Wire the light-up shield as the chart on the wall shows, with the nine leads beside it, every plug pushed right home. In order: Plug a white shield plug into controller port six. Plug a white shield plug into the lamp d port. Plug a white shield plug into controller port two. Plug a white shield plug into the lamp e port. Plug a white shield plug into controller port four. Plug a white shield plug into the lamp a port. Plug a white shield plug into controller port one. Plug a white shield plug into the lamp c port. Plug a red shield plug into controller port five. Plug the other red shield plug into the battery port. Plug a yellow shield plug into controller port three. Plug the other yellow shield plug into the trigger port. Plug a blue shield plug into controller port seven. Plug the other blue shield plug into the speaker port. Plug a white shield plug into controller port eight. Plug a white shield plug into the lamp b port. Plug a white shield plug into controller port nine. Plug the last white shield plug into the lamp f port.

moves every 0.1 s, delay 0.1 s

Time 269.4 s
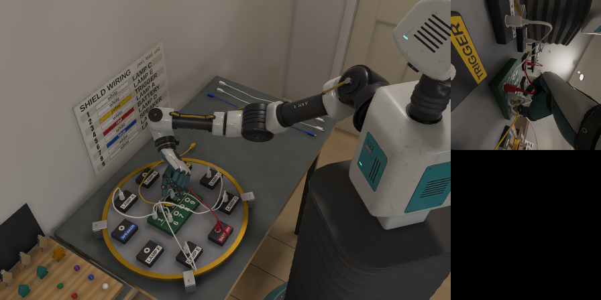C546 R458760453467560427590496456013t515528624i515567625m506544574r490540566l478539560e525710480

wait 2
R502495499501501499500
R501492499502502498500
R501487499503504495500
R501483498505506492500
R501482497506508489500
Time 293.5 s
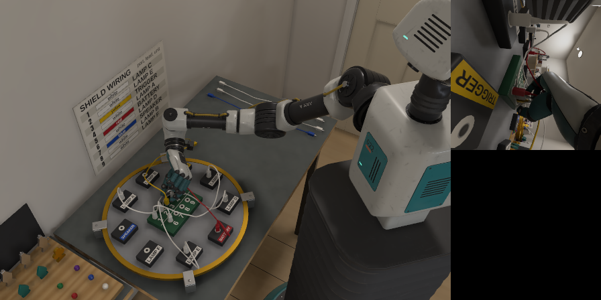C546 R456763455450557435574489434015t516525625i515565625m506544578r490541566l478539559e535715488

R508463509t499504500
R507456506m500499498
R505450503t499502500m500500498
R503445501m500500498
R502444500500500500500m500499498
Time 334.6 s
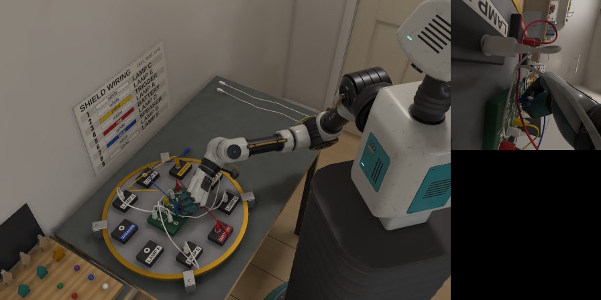C546 R465764443422560484515494401000t509538623i516558627m507545563r490543556l478542551e574730491

hold
R495508502
R496508501
hold
R499506501
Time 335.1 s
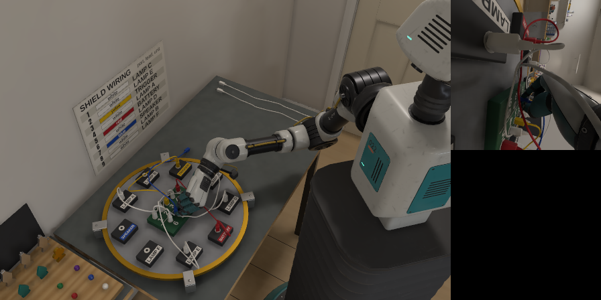C546 R464765443422560484515494401000t510538623i517558627m507545563r490543556l478542551e573730490

hold
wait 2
R499503500t507520493i504473488m500500501r500499501l500500501
R500500499t506509497i502486494m500500502r500498503l500500503
Rt505496501i499501498m500500506r500497508l501498506
R499500499t505492501i499507499m500499506r500499505l501498505
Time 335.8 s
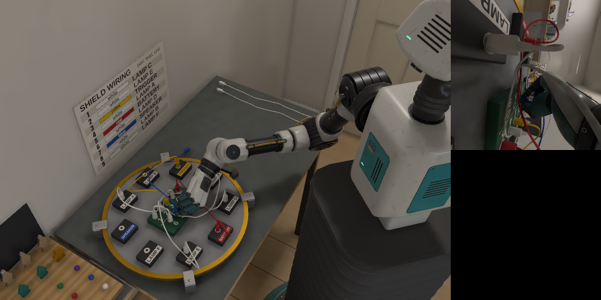C546 R465765443422561485515494401000t510537623i517557627m507545564r490542557l478542552e574731490

Rt504491501i498508499r500499503
Ri499507500m500500503r500500502l500500502
Rt500498500i499505499l500500502
R501497499m500500502r500500502
R502496499i500502500m499500502r500500502
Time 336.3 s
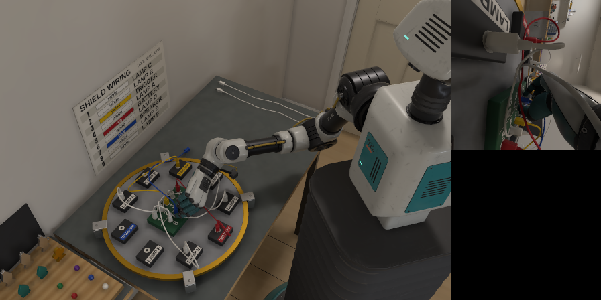C546 R464765443422561485515495401013t515528624i515566625m507544571r490540563l478540558e574731490

R504495500r500500502l500500501
R506493500i500498501m500500502
R509489501
R511481502l501499501
R512474502m500499501
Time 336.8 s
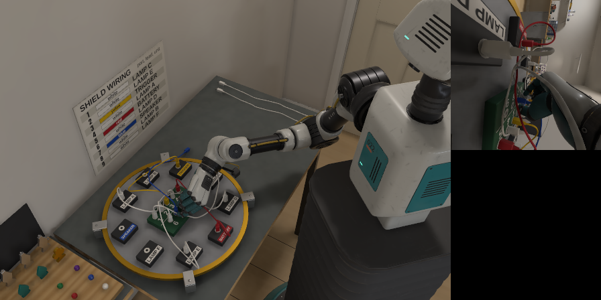C546 R466763443422561485515495401012t515528624i515567625m506544573r490540566l478540559e575730492

R510465501i500499500
R508458501
R505451500
R503446499
R500444496
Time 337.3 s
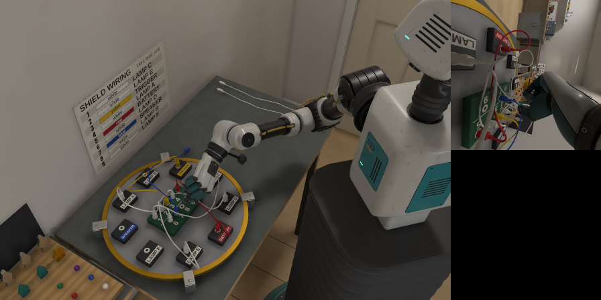C546 R471747444422561485515495401011t515528624i515565626m507543574r490540566l479539560e576721504

R498444494499500500500t500499500i500501500
R497452491498500499500
R498462490497500497500
R499475490496499495500t500499500i500501500
R501485492496499495500
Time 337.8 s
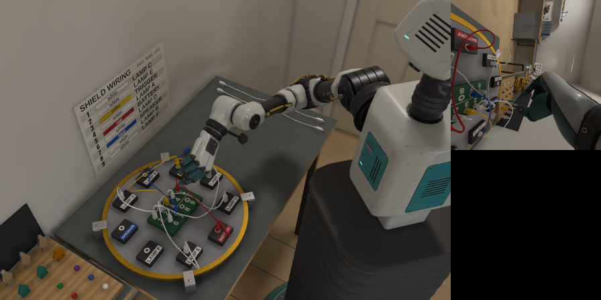C546 R470724442423562484515493401012t515528624i515566626m507543574r490540566l479539560e567709515

R502495494497500496500
R503500495498500497500
R503502496
hold
hold
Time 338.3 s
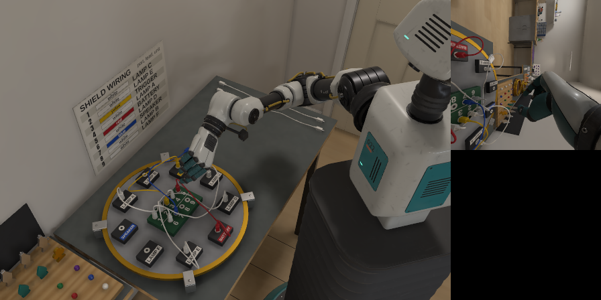C546 R471721440427566481515487402013t515527624i515566626m507543574r490540566l479539560e565707515

hold
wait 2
B501501504
B503502516
B507505534
B511507551
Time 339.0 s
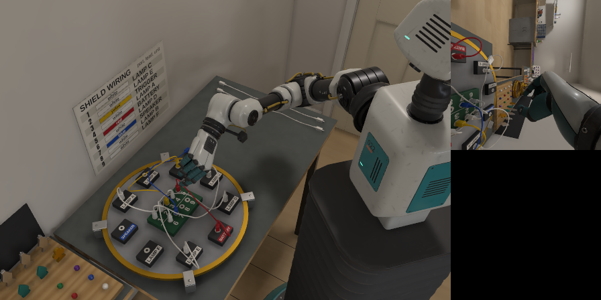C546 R471721436428566479517487402013t515527624i515566626m507543574r490540566l479539560e563707515

B513510563
B514511569
B514511569
B513509562
B510507551
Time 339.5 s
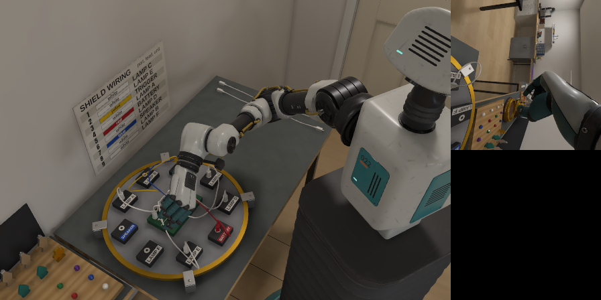C546 R462722400435566463539488409013t515527624i515566626m507543574r490540566l479539560e537708498

B507505536
B504503517
hold
hold
hold
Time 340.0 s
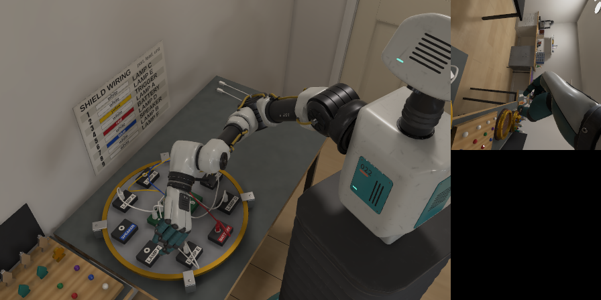C546 R461722386438566458546488412013t515527624i515566626m507543574r490540566l479539560e524707489

hold
hold
hold
R498499500501501499500
R495499503502503498500
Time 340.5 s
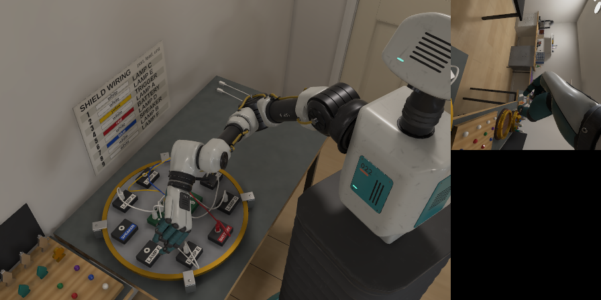C546 R461721386438566458546487412013t515527624i515566626m507543574r490540566l479539560e525707489

R488500508503506497500
R483500512504509495500
R476500517505512493500
R473499521506515492500
R470498525507517491500
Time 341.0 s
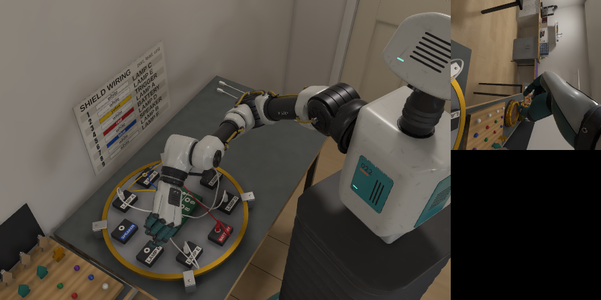C546 R454722393439573470534489406013t515527624i515566626m507543574r490540566l479539560e522705489

R471497526507519491500
R473497527506520491500
R476497527505520492500
R478497529505520493500
R479496529505520493500
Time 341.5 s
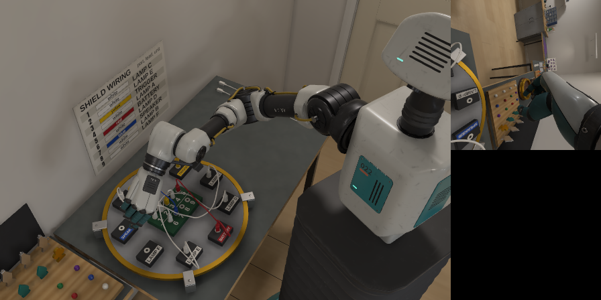C546 R441722407445583495503496400013t515527624i515566626m507543574r490540566l479539560e518701489

R482498529505520493500
R483497529504520494500
R485498530504521494500
R487498530504521495500
R488499531505521495500
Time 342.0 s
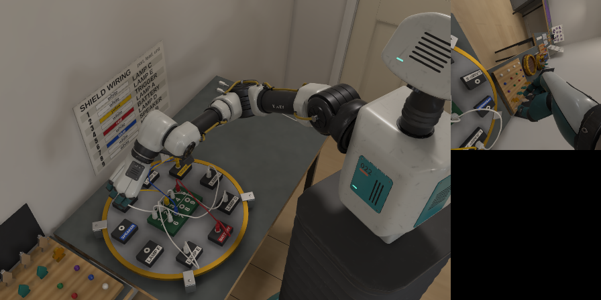C546 R433722422456589517471503404013t515527624i515566626m507543574r490540566l479539560e515696491

R489499532505520495500
R489499533504521495500
R490498534504521495500
R491497536505521496500
R492497537505521496500
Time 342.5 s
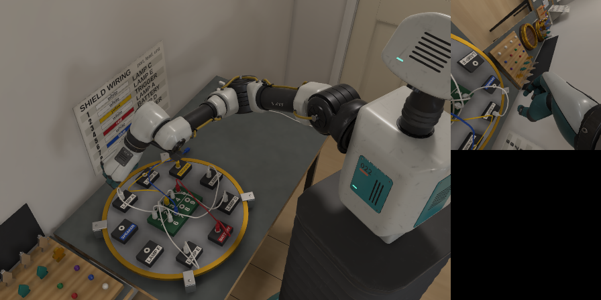C546 R429722438473590534442513420013t515527624i515566626m507543574r490540566l479539560e514693492

R493497538505521496500
R493498539504521495500
R495498539504520495500
R496498540503521495500
R498499541503521496500
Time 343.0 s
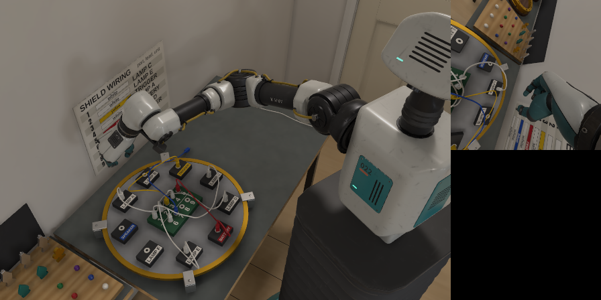C546 R426721457493589546420523445013t515527624i515566626m507543574r490540566l479539560e513688493

R500501541503521496500
R502503541504521496500
R504505539503521496500
R506509538503521497500
R509513537504521497500
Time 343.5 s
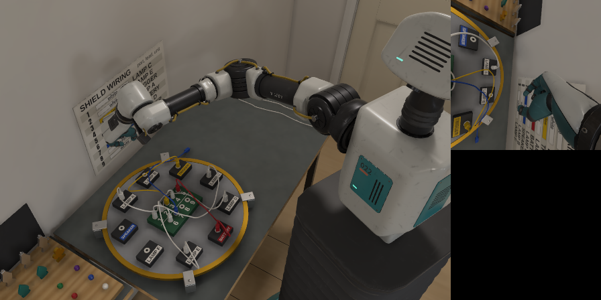C546 R427723477516586548408530476013t515527624i515566626m507543574r490540566l479539560e513682496

R513518535504521498500
R516523534505521498500
R519527534506521499500
R523533532506521500500
R527536532508520502500
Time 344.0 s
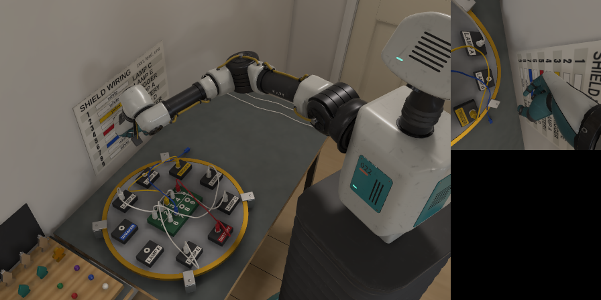C546 R434734493535582545406534510013t515527624i515566626m507543574r490540566l479539560e515678499

R531538531509519502500
R536540530509517503500
R539541530509516503500
R540538529510513504500
R539536526508512504500
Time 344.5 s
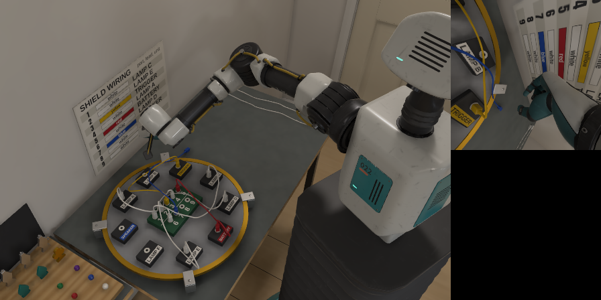C546 R449753508544577545413526541013t515527624i515566626m507543574r490540566l479539560e519675503

R534529522507509504500
R527522516505507503500
R517513509504504502500
R510507504
R504502500
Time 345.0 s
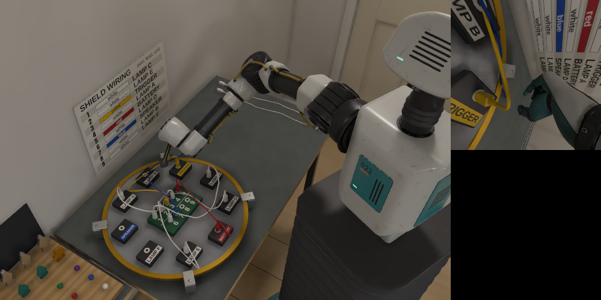C546 R462765516546576546417518553013t515527624i515566626m507543574r490540566l479539560e527684505

R502500499
hold
hold
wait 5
R500496500
hold
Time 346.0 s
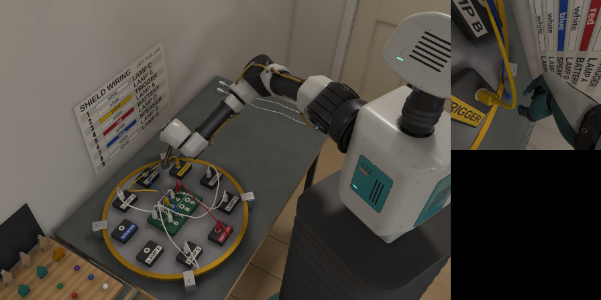C546 R462766516546575547417518553013t515527624i515566626m507543574r490540566l479539560e529686504

hold
hold
R502499500499499501500
R502500501498499503500
R502501502498499504500e481459502
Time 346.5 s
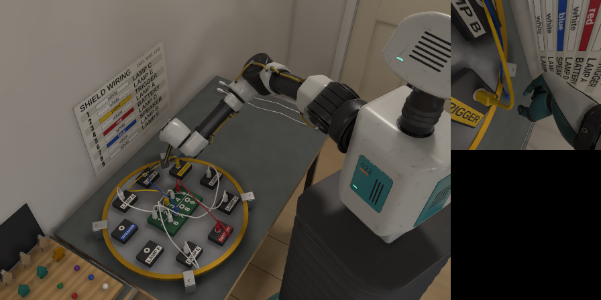C546 R462766517546576547417517553013t515527624i515566626m507543574r490540566l479539560e528684505

R502501501498499503500e479463498
R501500499
hold
hold
hold
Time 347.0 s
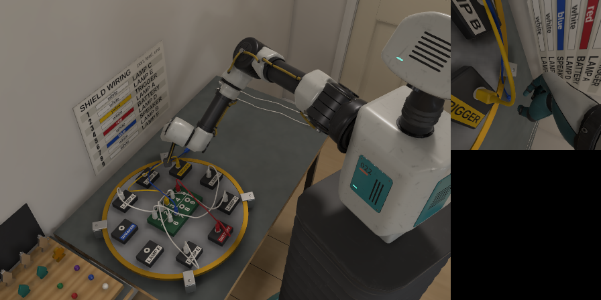C546 R462767517542579545416516551013t515527624i515566626m507543574r490540566l479539560e521671505

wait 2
R502497499e504505501
R503498497e507509502
R504498495500501500500e505507502
R504497494499501499500e501501500
R502495494499501499500
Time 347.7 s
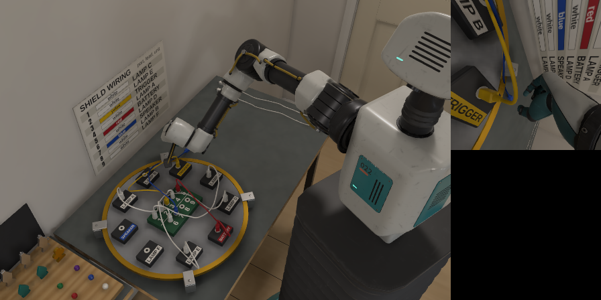C546 R463768516542579545416516552013t515527624i515566626m507543574r490540566l479539560e523673505

R499493494499502499500
R490487497499503501500
R489486499499503501500e499506499
R492489501500502501500e500505499
Re502505500
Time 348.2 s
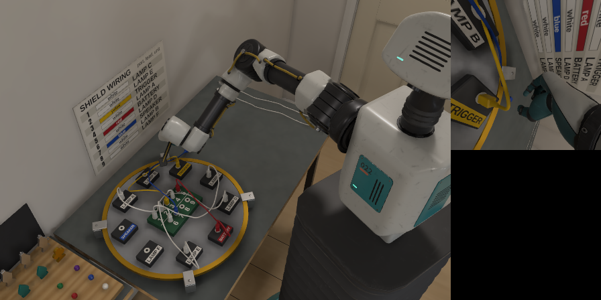C546 R460765515544579542418517554013t515527624i515566626m507543574r490540566l479539560e522673505

hold
hold
R501497499
Re501502500
hold
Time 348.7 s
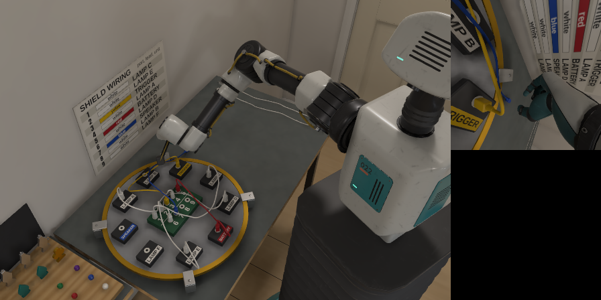C546 R459764515544579542418516555013t515527624i515566626m507543574r490540566l479539560e522674505

hold
R498494500500501500500
R494490501499502500500e495495498
R486483503498503500500e488487496
R478475505496504500500e488490495
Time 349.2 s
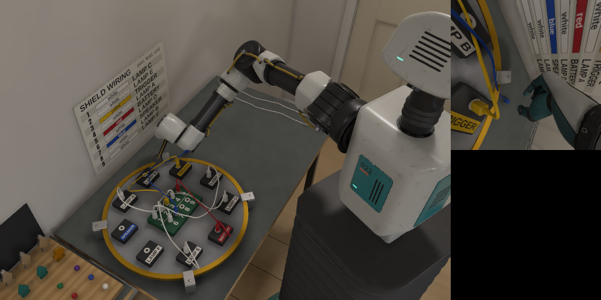C546 R458763515545580541419517556013t515527624i515566626m507543574r490540566l479539560e522674505

R471467505494506501500e491498495
R468461505491507501500e490494494
R472464501491506503500e489489494
R477471495492503504500e492491496
R484484485494501506500e499501499
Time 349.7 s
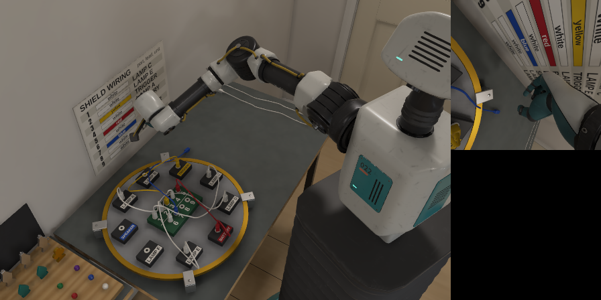C546 R444749517546585527424522561013t515527624i515566626m507543574r490540566l479539560e516669502

R489494478495498507500e504516500
R493503474497497508500e508525500
R496505476498497507500e510529499
R499505481500498506500e508525499
R500503487500498504500e505519498
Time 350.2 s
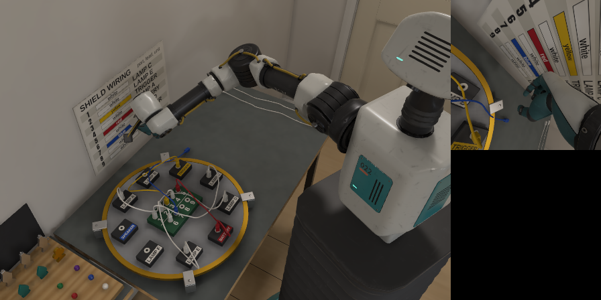C546 R438749507536591523420517557013t515527624i515566626m507543574r490540566l479539560e517675502

R500501492e504511499
R501499497e501506499
Re500504499
hold
hold
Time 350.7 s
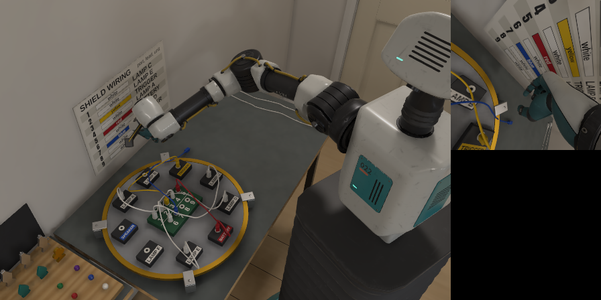C546 R438750505533591523419515556013t515527624i515566626m507543574r490540566l479539560e519679501

hold
hold
R503499499
hold
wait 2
B499500499
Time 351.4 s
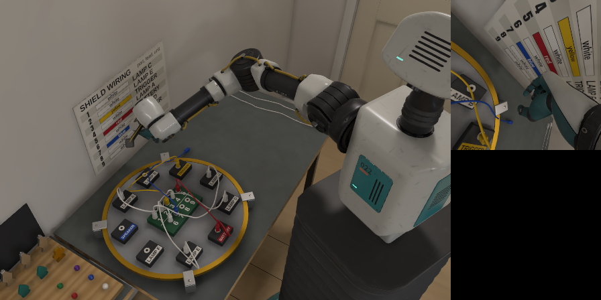C546 R438750505533591523419515556013t515527624i515566626m507543574r490540566l479539560e519679501

B494497489
B486493472
B478489455
B474488448
B476489452
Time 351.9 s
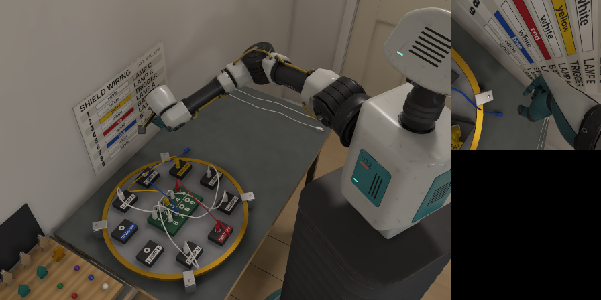C546 R451750523536591520424515563013t515527624i515566626m507543574r490540566l479539560e529679511

B483492467
hold
hold
R496498494
hold
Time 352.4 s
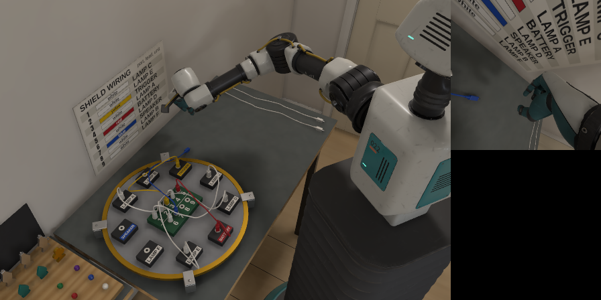C546 R466749539536591517429515569013t515527624i515566626m507543574r490540566l479539560e544679523

hold
hold
hold
hold
hold
